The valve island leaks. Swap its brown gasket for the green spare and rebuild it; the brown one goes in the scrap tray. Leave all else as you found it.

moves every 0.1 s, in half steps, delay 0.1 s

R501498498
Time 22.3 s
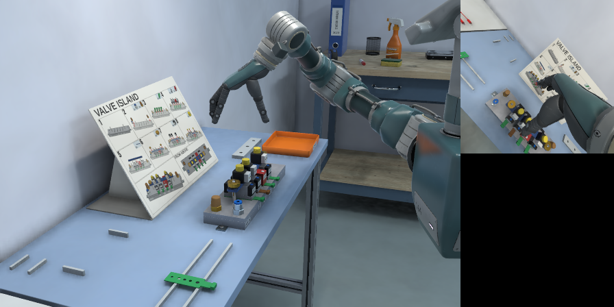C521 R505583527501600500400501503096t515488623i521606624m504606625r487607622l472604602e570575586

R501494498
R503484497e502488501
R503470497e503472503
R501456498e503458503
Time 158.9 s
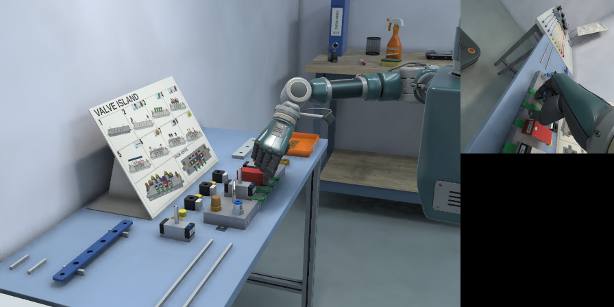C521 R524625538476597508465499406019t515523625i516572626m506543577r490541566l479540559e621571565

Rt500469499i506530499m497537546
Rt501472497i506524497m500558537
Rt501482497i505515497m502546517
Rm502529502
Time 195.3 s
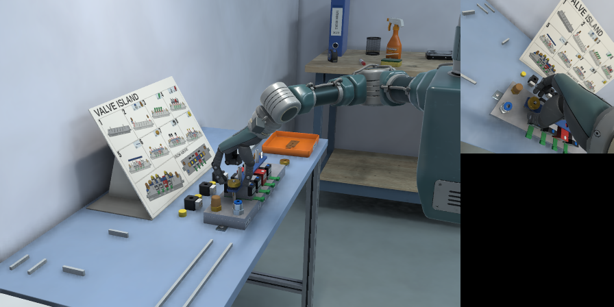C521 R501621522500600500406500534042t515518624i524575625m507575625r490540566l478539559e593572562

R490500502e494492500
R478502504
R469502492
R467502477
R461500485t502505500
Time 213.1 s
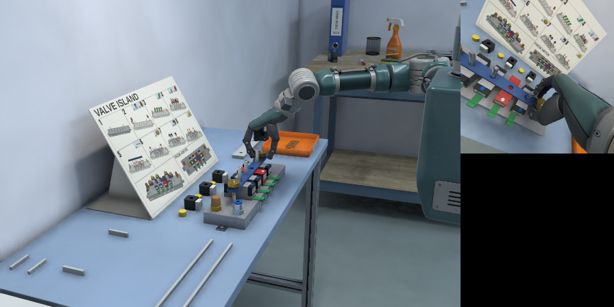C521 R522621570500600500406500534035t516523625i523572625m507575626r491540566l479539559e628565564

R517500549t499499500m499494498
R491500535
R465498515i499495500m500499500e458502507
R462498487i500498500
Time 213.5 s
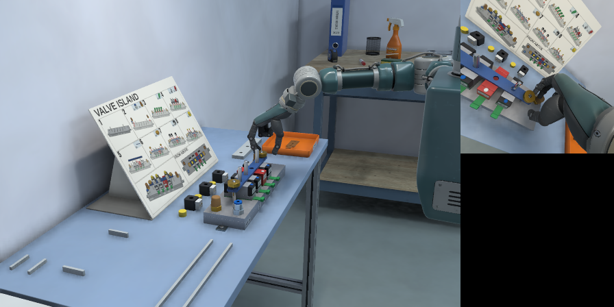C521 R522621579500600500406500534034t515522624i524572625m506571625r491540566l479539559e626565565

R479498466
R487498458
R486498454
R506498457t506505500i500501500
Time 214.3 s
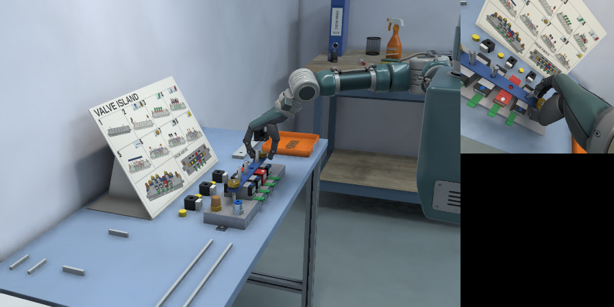C521 R522621570500600500406499533035t516523624i524572625m507575627r491540566l479539559e628565564

R517500551
R491500537i499497500m499495498
R463500518m500499499
R462498487
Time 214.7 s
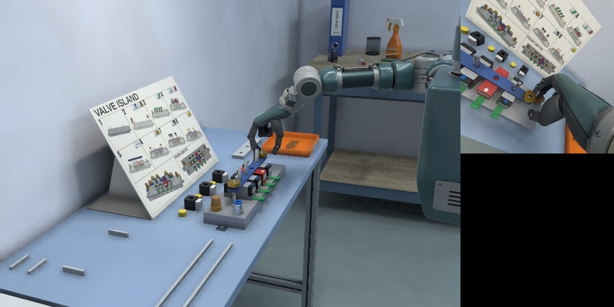C521 R522621579500600500406500534033t515522624i524572626m506570625r491540566l479539559e626565565

R479498466
R487496458
R486498454
R505498455t506505500
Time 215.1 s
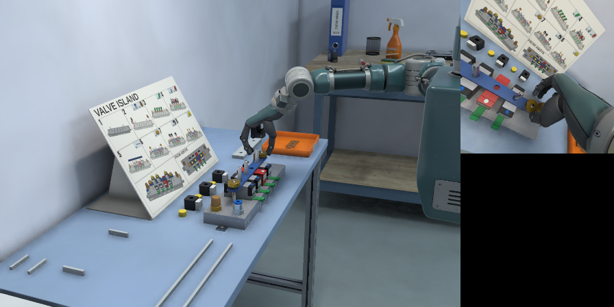C521 R518621573500600500406500534038t511517624i523571626m507571625r491540566l479539559e623566565

R530500465t506507500
R541500500t501502500
R531498531
R521500550t499499500m499498500
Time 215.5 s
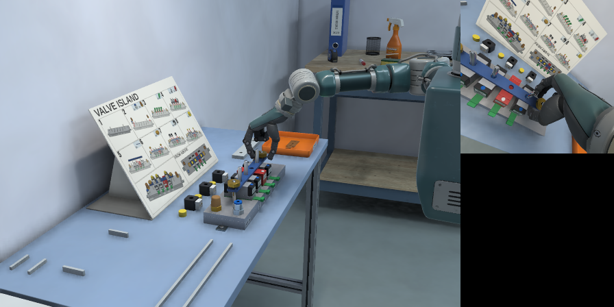C521 R522621570500600500406499533034t516523624i523571626m508575626r491540566l479539559e628565564

R519500549t499496500i500503500m498497499
R500500515t499495500i500502499m499500499e492494502
R479498483m500503500
R475496474
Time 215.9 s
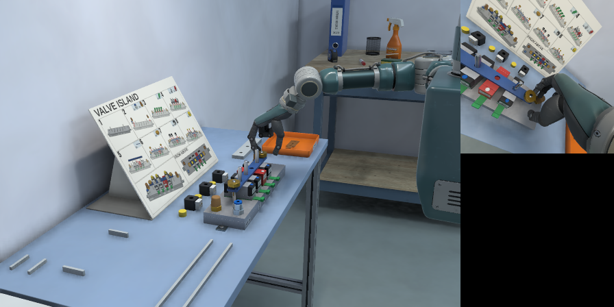C521 R523621577500600500406500534040t515519624i524575625m506574625r491540566l479539559e628564564

R488498487500500500500
hold
hold
hold
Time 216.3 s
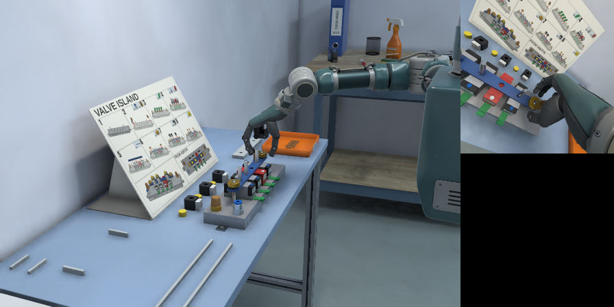C521 R521621574500600500406500534042t515518624i524575625m506575625r491540566l479539559e627565565

hold
R501486496
R500470494t500503500i500498500m500497500
R495444481t500504500i500499500m500498500
R488430462t501510499i499496500m500496499r499500499l500500499
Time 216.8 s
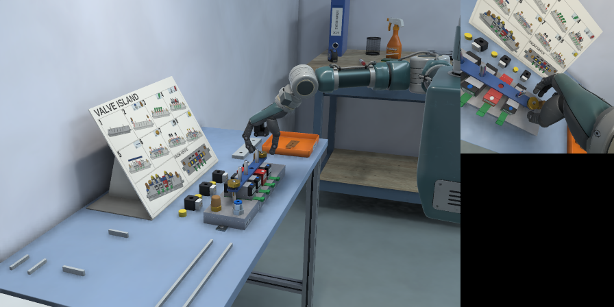C521 R520615573500600500406500534038t515520624i524574625m506573625r491540566l479539559e626564565

R477440436t500501500i499500500m500499500r499500500l501500500
R472462414t500507499i500496500m500496499r500500499l500500499
R467484403t499496500i501500500m500500501r500500501l500500501
R466492401
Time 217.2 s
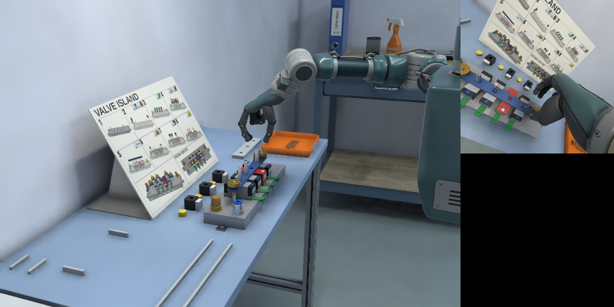C521 R516607560500600500406500534030t515526624i523572625m506571625r490540565l479539559e619563565

R466498401i500501500e440502501
R466498401m500501500e438500499
R466498399e429502496
R466502401e426506492
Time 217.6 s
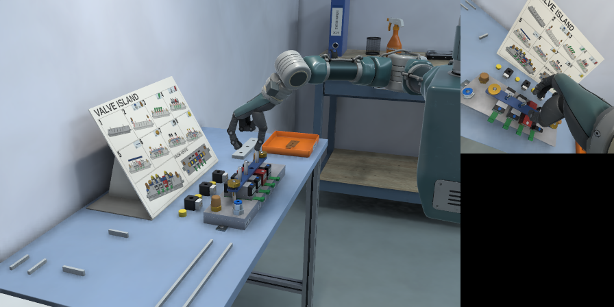C521 R508606540500600500406500534036t514521624i524572625m506572626r490540566l478539560e606564565

R468514409
R474530424
R484554453
R495564481
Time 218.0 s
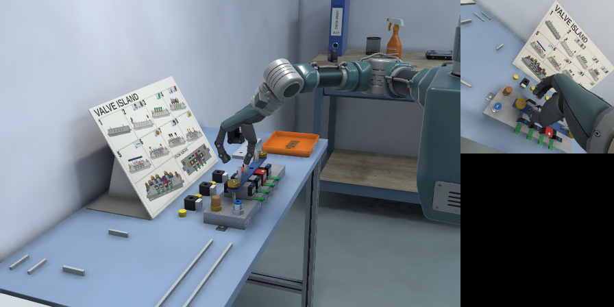C521 R501612523500600500406500534036t514521624i524572625m506572625r490540566l478539560e593568563

R501556498
R501536504t501501500i500499500m500499499
R492516518t501505500i500498500m500497499l501500499
R485504531t500501500i500499500m500499500l501500500
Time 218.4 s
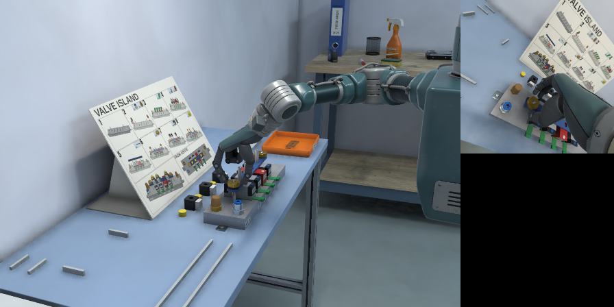C521 R501621524500600500406500534033t515523624i524571625m506571625r490540566l478539560e594571563

R486498510t500506500i500497500m500497500r500500499l500500499
R489496480t500501500i500501500m500501500r500501500l500500501e483496496
R485498458t501502500i500501500m500501500r500501500
R484498455t505503500r500500501
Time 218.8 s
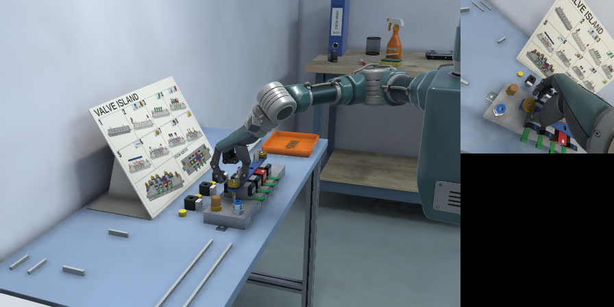C521 R499621524500600500406500534038t510517625i524571625m506571625r490541566l479539560e591571562

R506500457t506507499
R533498467t506509499
R541498500t502503500l500500499
R530498529t499499500
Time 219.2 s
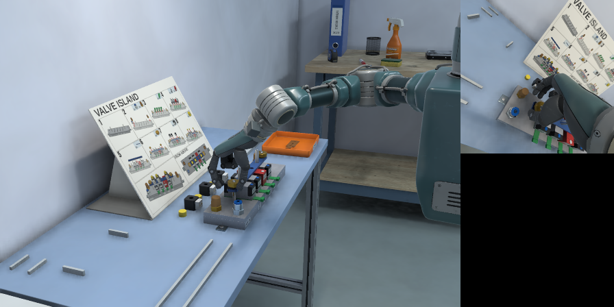C521 R502621517500600500406500534032t516524624i524572625m506571625r490540567l479539560e591572562

R523500548
R516500547m499494499
R491500535i499496500m499495499
R463500516m500499500e474496494
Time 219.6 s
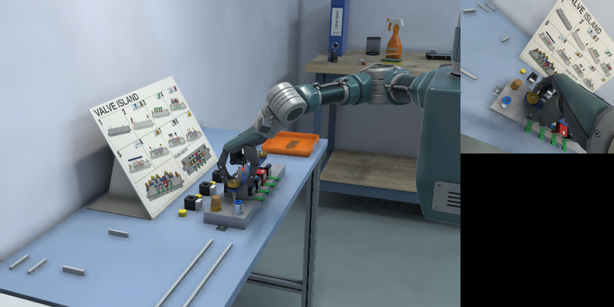C521 R505621526500600500406500534035t515523624i524574625m506571625r490540566l478539559e598571564

R461498485
R477498467
R487498458m500501500
R487498456t506502501
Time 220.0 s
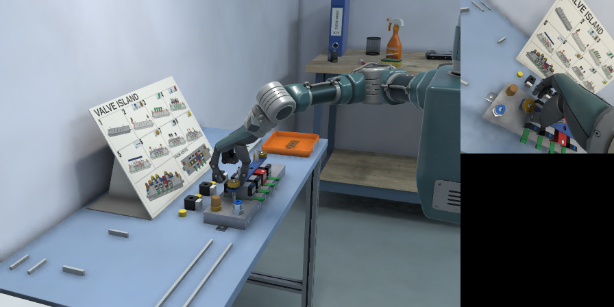C521 R499621525500600500406500534036t509519624i524571626m506571625r490540566l478539559e591571562

R507500455t509505501
R530500465t509508500
R541500500t502503500
R531498531t499500500
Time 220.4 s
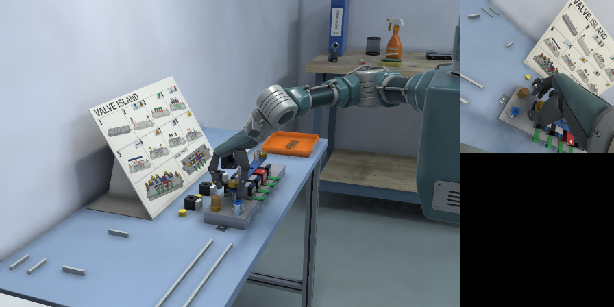C521 R501621517500600500406500534033t517523625i524571626m506572625r490540566l478539559e591572562

R523500548t498499500
R518500545t498498500i500502500e540486510
R499500519m500495499
R477498483500494500500i498496499m500499500
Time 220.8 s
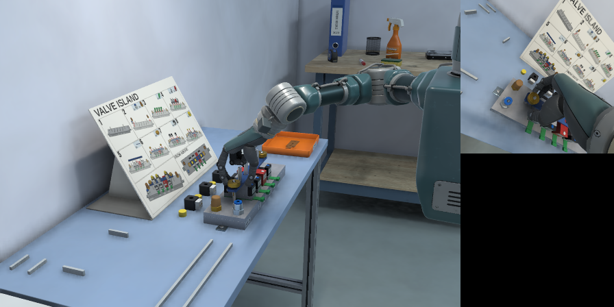C521 R505621526500600500406500534037t515522625i524575626m506572625r490540566l478539559e598570564

R477498473500462500500i499496499
R490500484502426500500m500501500
R502500500502412500500i501500500e531478508
R502498501500412500500t500502500m500499500
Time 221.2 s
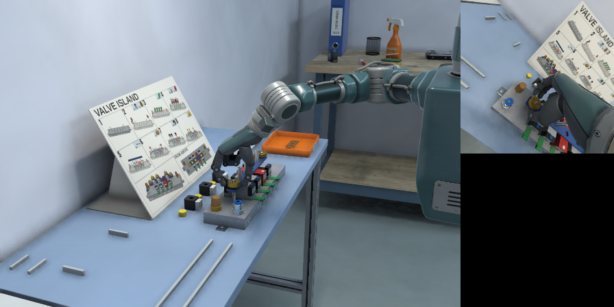C521 R502621522501600500400501500035t515521625i523571625m506572625r490540566l478539559e599569564

R498496500500414502500m500499500
R498496499500414502500t500508498i500497499m500496499r500500498l501500499
R500496498499430502500t500501500i499500500m500499500r500500499l501500500
R501498498498462500500t500508499i499497500m500497500r500500499l500500499
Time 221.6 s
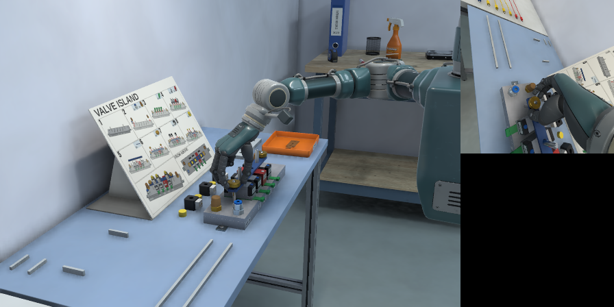C521 R501621522500600500418500443029t515526624i524571625m506570625r490540566l479539559e597568564

Rt501513497i499494499m500494498r500500497l500500498
Rt502519494i499491498m500491497
Rt501513496i500495499m500495498r500500497l501501497
Rt501515495i500495499m499494498r500500497
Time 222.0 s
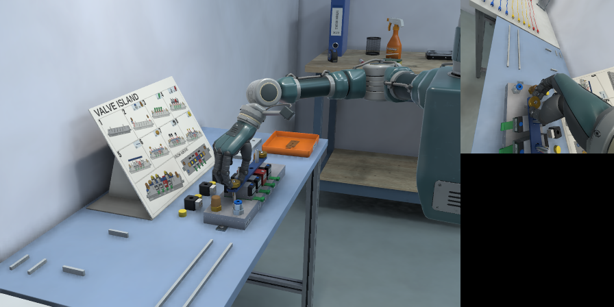C521 R502621523500600500424500436022t516530623i523566624m507567624r490540563l479539556e597569563

Rl501501498
Rt501516495i499494499m499492498r500500497l500500498
Rl500500498
Rt501517495i499494499r500501497l500500498
Rl500501498
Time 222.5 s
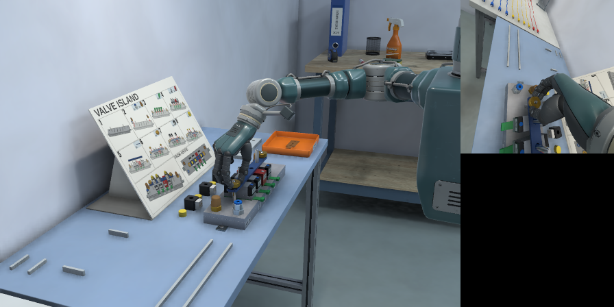C521 R502621523500600499424500436021t515529623i523565624m506566624r490540559l479540553e597569563

R500498498500514502500r500501498
R500498498500546500500r500501499l500501499
R500498498500572500500
R500500498500584500500e513508501
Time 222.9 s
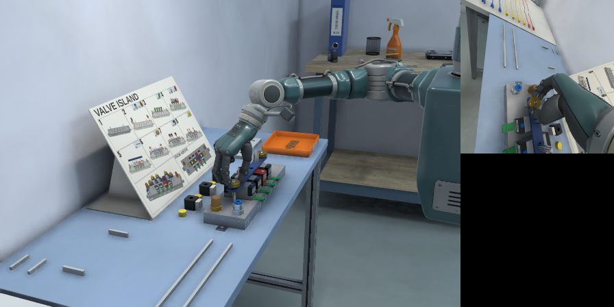C521 R502621522500600499412500452021t513529623i523565625m506566625r490541557l478541552e599568564

R500500498500588500500t504517495m500491497r499501499l500501499
R500500500500594500500
R498500500500602500500t508517495r500501499
R498498500500608500500
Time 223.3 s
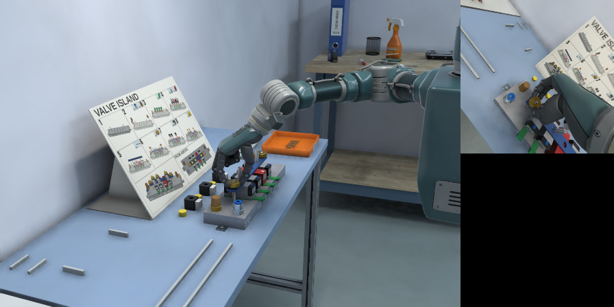C521 R502621522500600500401500513020t510531623i524566625m506566625r490542556l478542551e596571563

R499498496500608500500t510516496i498493498m500494498
R499498494502590500500
R498496490502550501500t512515495i499491497m500499499
Rt513514496
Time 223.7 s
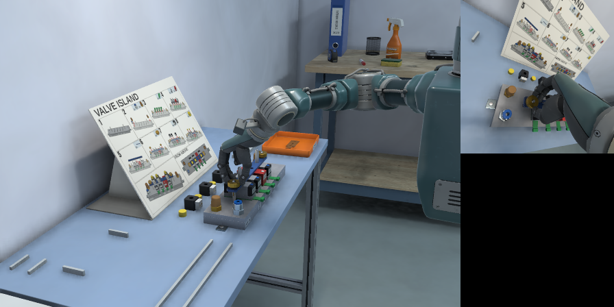C521 R503621524500600500431500573015t508533623i523566625m506560623r490543556l478542551e583575559

Rt515514496
R494496491
Rt509508498i499495499
Rt501501500i500499500
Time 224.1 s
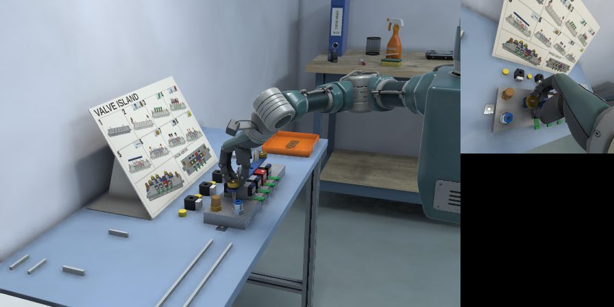C521 R503621524500600501433499575015t508533623i524565625m506561622r490543556l478542551e583575558

R494484491t500499500i500501500m500501500
R496460491t501499500i500502500m500502500
R486442495498494500500t503502500i500501500m500501500
R465444507500486498500t503496500i500504500m500504501r500499502l500499501
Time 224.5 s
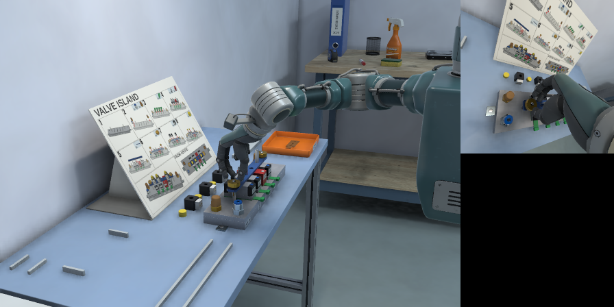C521 R499613523499600500431499573017t508532623i524567625m506562622r490543556l478542551e581572558

R439464518500476498500t504489501i500510500m500511502r500497503l501497503
R419494523500466500500t505483501i500515500m500517502r500498506l501498506e482492492
R419528523500462500500i500510501r500499504l500499503e486502493
R435560519500462502500t503491501m500508501r500500503l500500502
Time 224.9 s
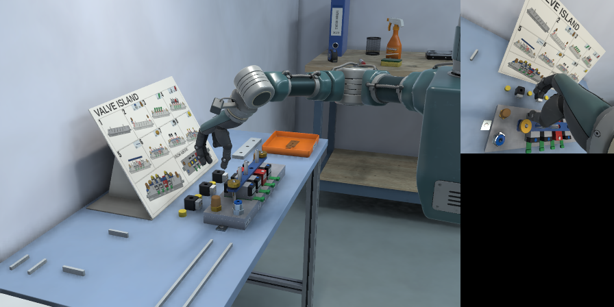C521 R484614528501600500416501555048t513516624i524581625m506578625r490540561l478540555e577570557

R452580514500464502500r500500502l500500502
R463582509500468502500r500500502
R473566507500474502500t501500500r500500502
R482546503500482502500r500500502l500500502
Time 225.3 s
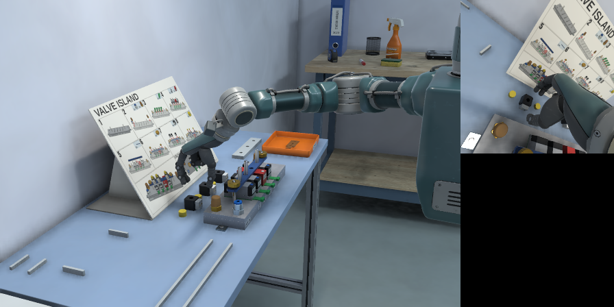C521 R477628530500600500407500538052t514513624i524581626m506580625r490540563l478540557e577577555

R490526501r500500502
Rr500500502
Rl501499501
R501498498500498500500
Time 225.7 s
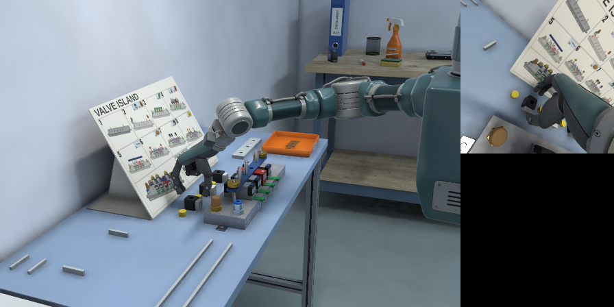C521 R476631531500600500406500534051t515514624i524581626m506580625r490540566l479539559e576578555

hold
hold
hold
R501502498
R501508498500502500500
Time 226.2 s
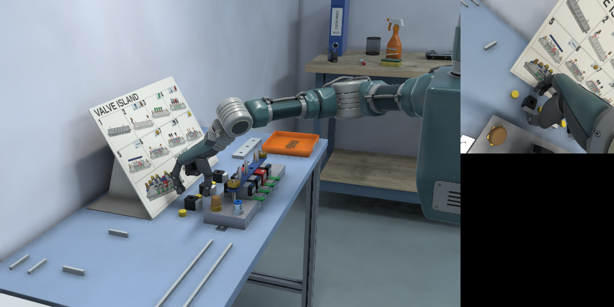C521 R476631531500600500406500534051t515514624i524581626m506580625r490540566l479539560e576578555

R501524498
R501534498t500503500i500497500m500497500
R501534498t500505500i500495500m500495500
R501524498i500495500
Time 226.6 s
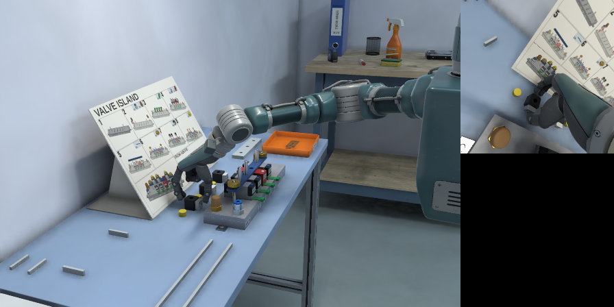C521 R476638531500600500406500535045t515517624i524577626m506576625r490540566l479539560e576581554

Rt500503500i500498500m500499500
Rt500508499i500496499m500497499r500501498l500501498
Rt500501500i500499500m500499500r499500500l500501500
Rt500504500i500496500m500497500r500500499l500500499
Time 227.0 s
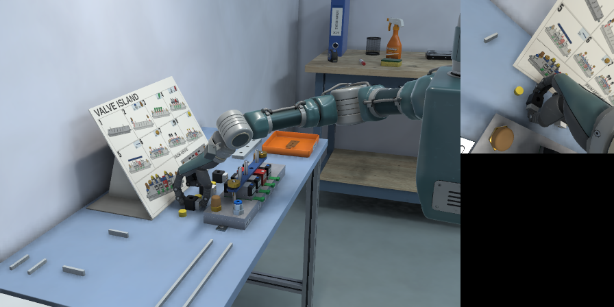C521 R476639531500600500406500535039t515520624i524575625m506575625r490540565l479540559e576582554

Rt501507499i499495499m500496499r500500497l500500498
Rt501510498i499494499m500495499
Rr500500497l501500497
Rt501511498i500493499m500494499r500500497l501501498
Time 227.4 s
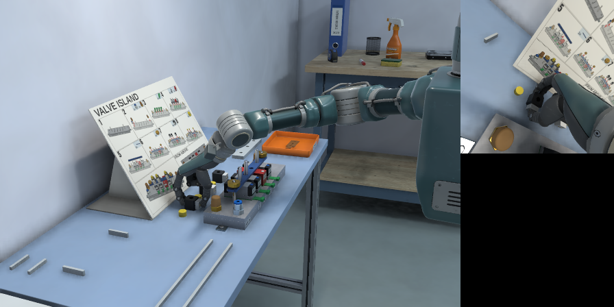C521 R476639531500600500406500534037t515521624i523573625m506573625r490540562l479539556e576582554

Rl501501498
Rr500500497l500500498
Rl500500498
Ri499494499r500501497l500500498
R505488497e501488504
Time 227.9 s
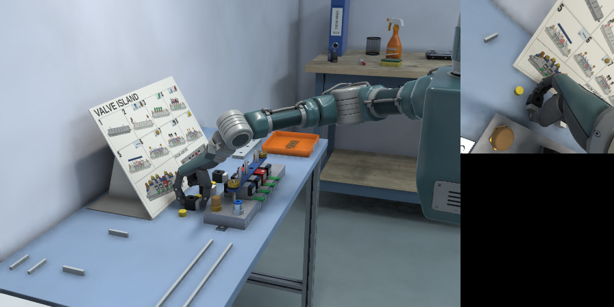C521 R476639531500600500406500535036t515521624i524573625m506573625r491540558l479540553e576582554

R514466497
R522436498r499501499l500501499
R533412500
R543402499
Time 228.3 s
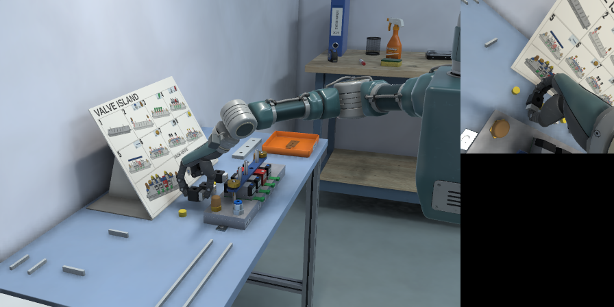C521 R480628531500600500406500535036t515521624i524573625m506573625r490542557l478541552e580576557

R553402499r500501499l500501499
R562410499e548456525
R570416500
R579442500
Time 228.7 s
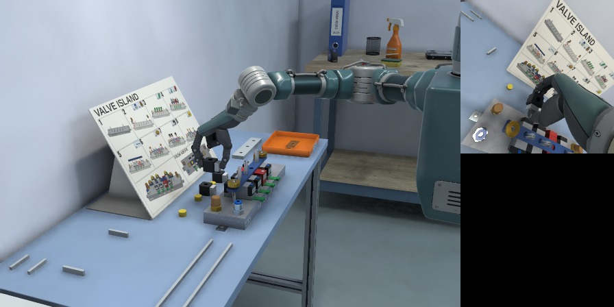C521 R492609531499600500406499535036t515521624i524573625m506573625r490542556l478542551e589568562

R582482499
R570512499500498498500
R543524499
R518518497
